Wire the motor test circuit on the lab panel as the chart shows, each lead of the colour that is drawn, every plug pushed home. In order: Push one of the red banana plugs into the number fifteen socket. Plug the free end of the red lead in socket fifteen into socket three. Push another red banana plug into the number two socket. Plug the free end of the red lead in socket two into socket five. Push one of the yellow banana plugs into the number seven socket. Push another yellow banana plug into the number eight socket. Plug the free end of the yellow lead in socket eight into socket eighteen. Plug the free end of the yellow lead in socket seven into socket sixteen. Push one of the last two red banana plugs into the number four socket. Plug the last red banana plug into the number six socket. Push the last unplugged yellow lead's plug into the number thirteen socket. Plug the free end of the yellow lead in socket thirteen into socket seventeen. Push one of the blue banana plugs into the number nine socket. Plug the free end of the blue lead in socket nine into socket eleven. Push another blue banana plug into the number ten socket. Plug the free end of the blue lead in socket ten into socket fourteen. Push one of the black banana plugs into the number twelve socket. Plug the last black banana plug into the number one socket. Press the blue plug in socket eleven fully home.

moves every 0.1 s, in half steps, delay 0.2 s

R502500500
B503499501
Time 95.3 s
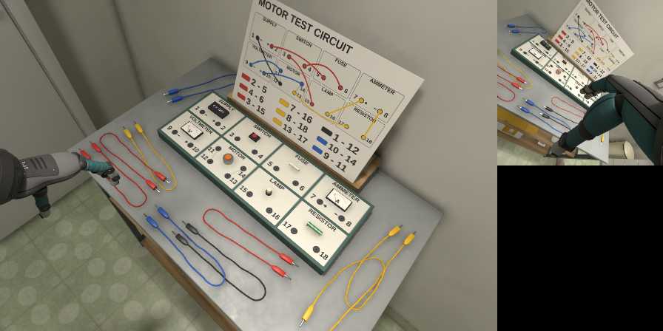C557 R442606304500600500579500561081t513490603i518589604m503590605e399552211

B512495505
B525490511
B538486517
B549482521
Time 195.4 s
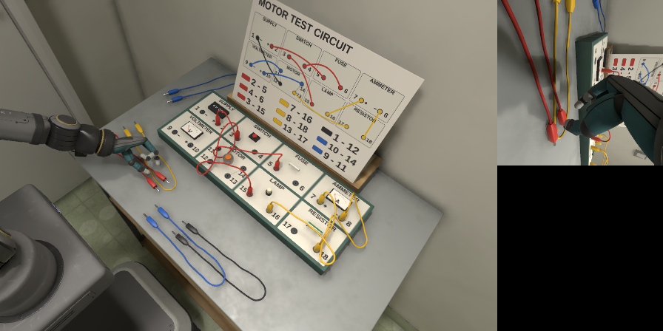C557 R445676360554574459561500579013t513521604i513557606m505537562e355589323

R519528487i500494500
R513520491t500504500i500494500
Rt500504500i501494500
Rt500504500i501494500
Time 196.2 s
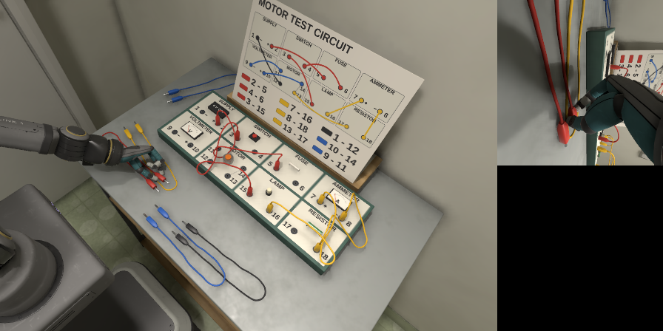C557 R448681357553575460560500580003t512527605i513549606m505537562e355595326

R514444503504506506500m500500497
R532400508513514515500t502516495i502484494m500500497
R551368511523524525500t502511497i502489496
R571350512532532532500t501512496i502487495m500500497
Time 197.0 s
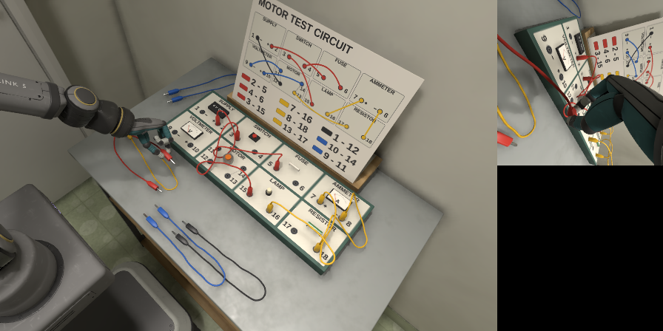C557 R458656360532589467573499568001t512528604i514547606m505537556e374568319

R595484514552544531500t502510497i501489496m500501498
R593492514554544527500t503512497i501487495
R591496511557544525500t503514496i503485494
R591498511559544522500t503516495i503484493
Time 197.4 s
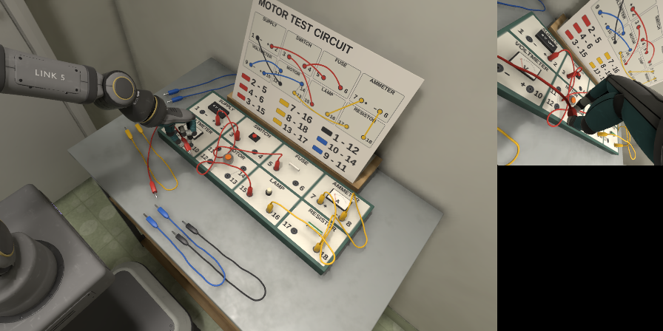C557 R471650363508599485587501550002t512528604i514547606m506537553e394559313

R592498509561544520500t503518494i502482492
R591498511561546516500t504518493i500481491
R590500509563546512500
R588502509562546508500t508517493
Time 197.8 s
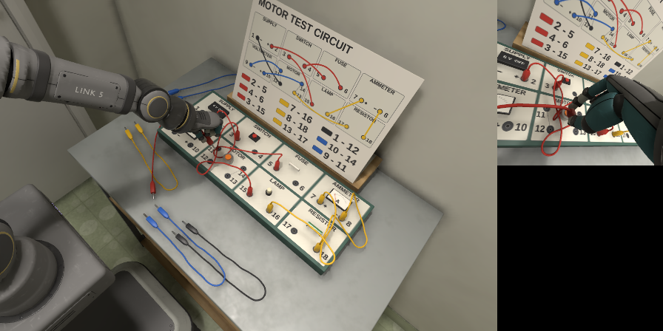C557 R484650366496599514596500529000t510530604i520546606m505538553e407559313

R586502509564546506500i502483492
R586502509562546502500
R583506511562544498500
R578528511558542495500
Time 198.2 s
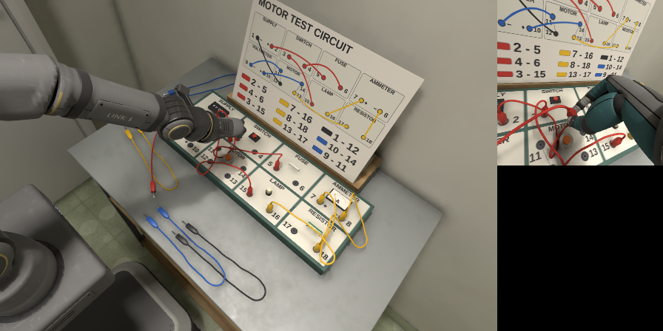C557 R497650369498589545600500505002t512528604i515546606m506538553e420560309

R568554510554538493500
R548578509538526494500
R526586506
R510566503510506499500
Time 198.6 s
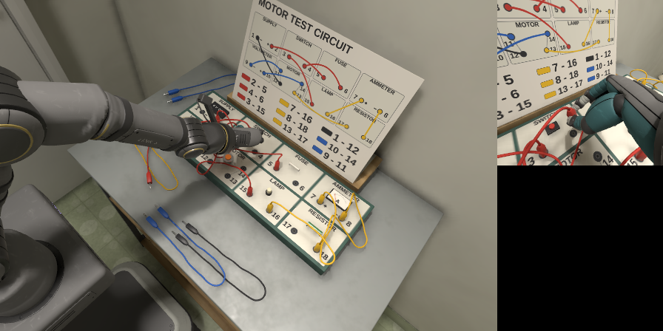C557 R509654371512572568599500483001t512528604i516546606m506538553e434565305

R502540500t506516495i500485494
Rt506511497i499490496
Rt505509498i499491497
Ri500491497
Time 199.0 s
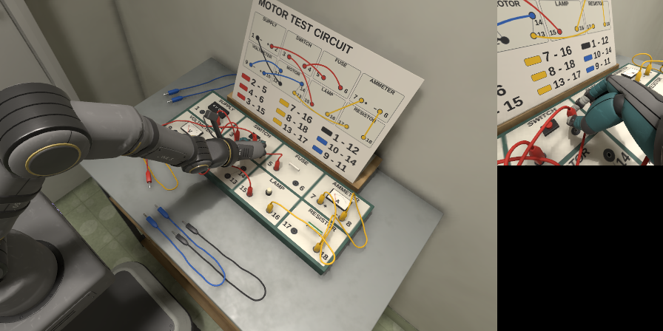C557 R511663372516567572598500479002t512528604i515547606m506538553e443573307

Ri501492497
hold
R502504498504500500500
R502508496508500502500
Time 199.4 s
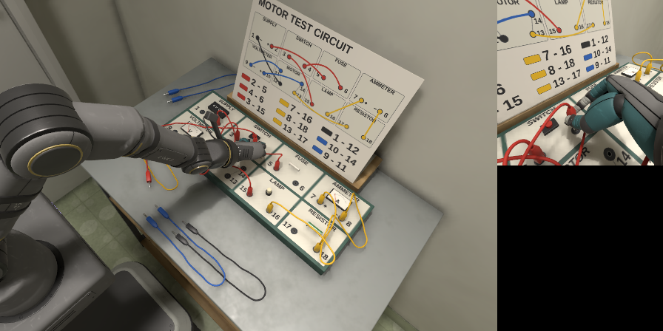C557 R511664372516567573598500479003t515527605i514547606m506538553e443574307

R502512496
R502512496506500502500t501510497
R502512498504500500500
R502512500
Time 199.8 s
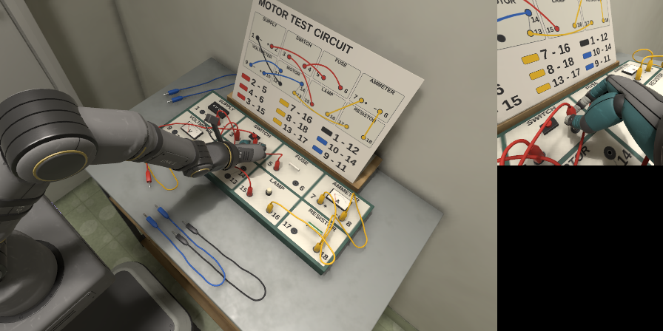C557 R511665372515565574598501479003t515527605i514547606m506538553e445574306

R502514500
R500516498502500500500
hold
R500508498t501511497i501490497
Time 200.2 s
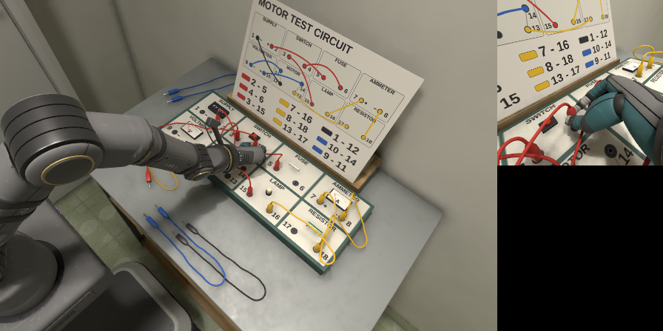C557 R512667372515564575598502479003t514527605i514547606m506538553e446576306

Rt501513496i502489496
Rt501514495i502487495
Rt502516495i503485494
Rt502518494i503484493
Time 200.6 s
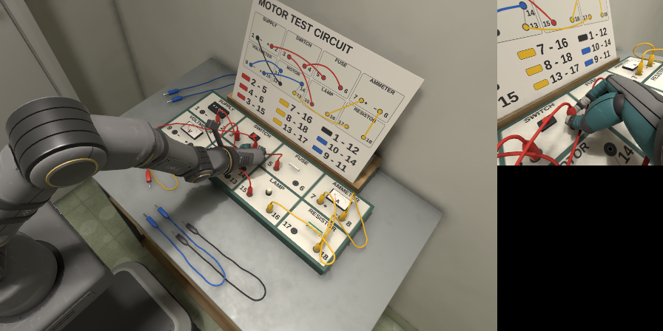C557 R512668371515563576598502479002t514527605i514547606m506538553e447577305

Rt502523491i504479490
R502502500t502525489i501475487
R502502500t504530485i499472483
R502510500t506533483i505469480
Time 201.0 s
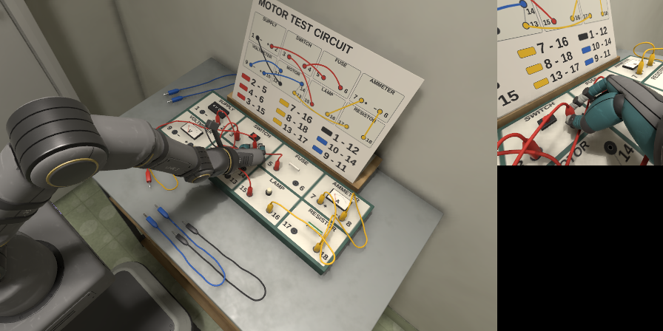C557 R511668371515564576598502479001t513528605i518546606m506538553e447577305

R500516500t507535480i507466477
R500522500
R500526500
R500528500i507466478
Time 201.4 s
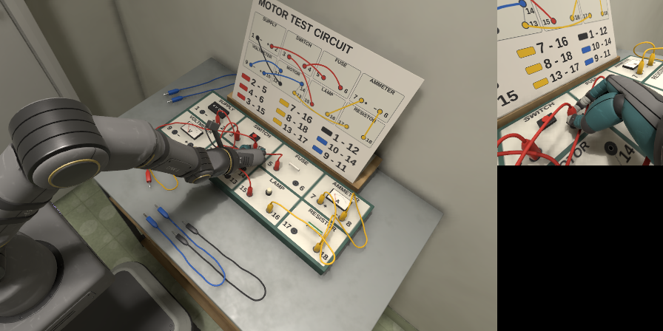C557 R512669371515563576598502479001t513529604i514546606m506538553e448577306

R500526500t505535480i508465477
hold
Rt503535481i507465477
R500510502t501526488i505474486m500500502
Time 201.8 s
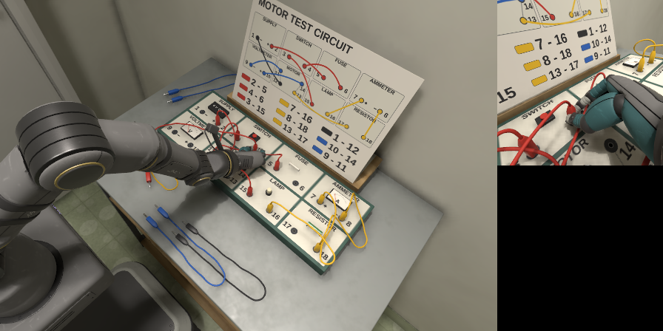C557 R511671371516563576598501479000t515529604i514547606m506538553e449579306

R500502502t498508497i501494496m500499504
R500500502t497494500i499508499m500498507
Rt497492500i499510499m500499507
Rt497492500i498511500
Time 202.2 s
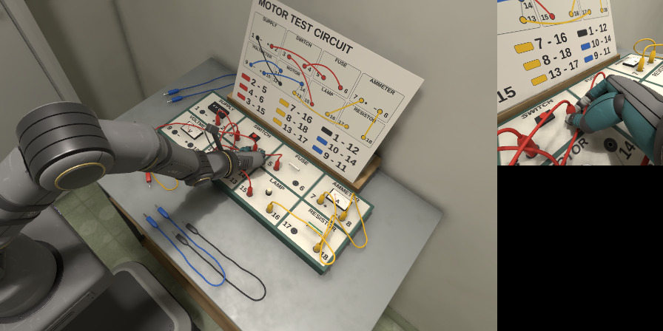C557 R511671371515563576598501479002t515528604i514548605m506537555e449579306

Ri499506500m500501503
Rt500499500
Ri500499500
R500496498t501507499i501496500
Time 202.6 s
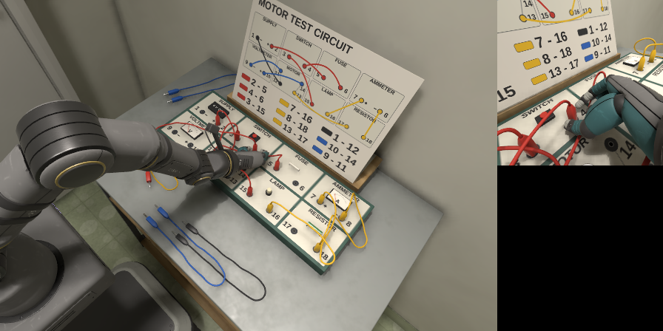C557 R511671371515564576598502479014t512521604i513558605m506537562e449579306

R497480484t502516496i502487497m500500498
R494456468t502525491i503479492m500500497
R489422453498500498500t499495501i499503501m500500501
R487392453494500492500t500489503i499510503m500500502
R481384491481498479500
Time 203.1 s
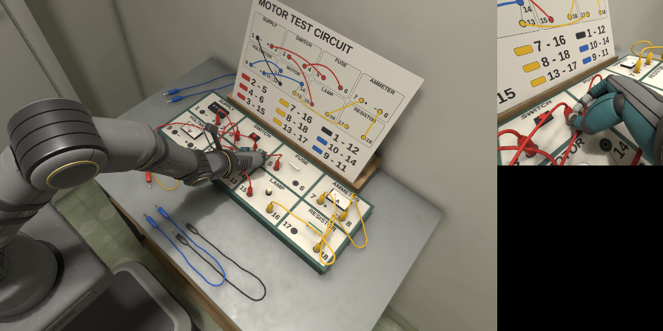C557 R511668369515564576598502479000t513535601i514544601m506537560e448577305

R476394535466498466500t500493501i500505501
R468420568450498457500i500501500
R459446580438502456500
R446468569430504462500
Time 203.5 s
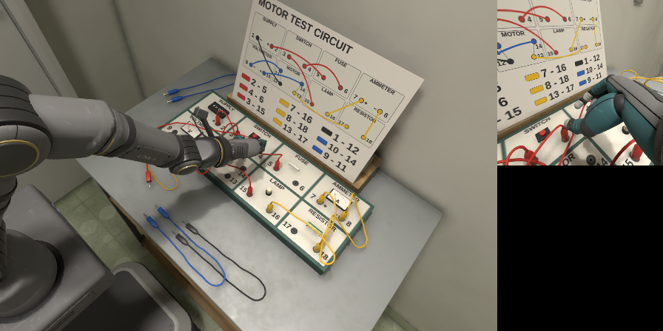C557 R508652367522569569597489480013t513522605i513557605m506537562e436566302

R433484554424508467500e438502562
R420496535419508477500
R409502521417510487500
R397508506416508497500
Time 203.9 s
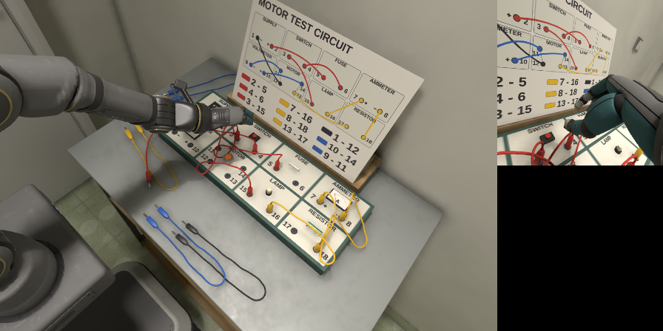C557 R501646377539582543592463487013t513522604i513557605m506537562e425564313

R388510495416508503500
R381512487415506509500
R373512480415504515500
R367522474417502521500
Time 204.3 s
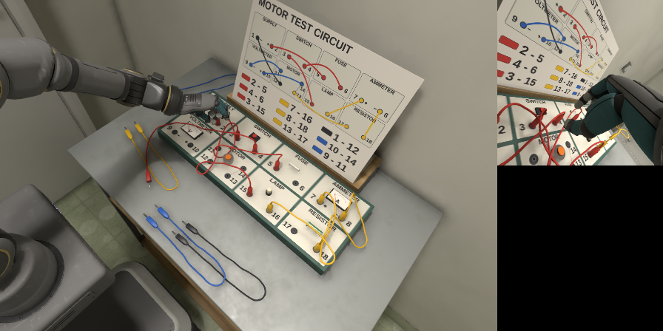C557 R486647377543590504590457501013t513522604i513557605m506537562e418565318

R366536468418500525500
R370566466426500528500
R378594467432500528500
R384614467438498528500
